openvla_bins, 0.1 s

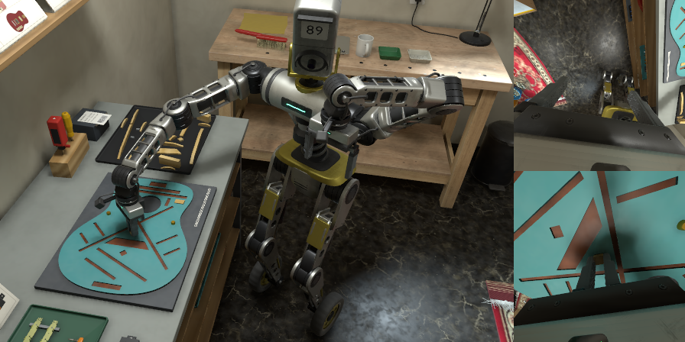R -396 189 1554, -3 82 57, -59 -47 66, 16. L 179 -20 1221, -3 77 64, -76 -43 48, 110. Base. Camera 1181, 3 -77 -64

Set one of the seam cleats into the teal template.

128 128 129 130 130 126 0 128 128 128 128 128 128 255 128 128 128
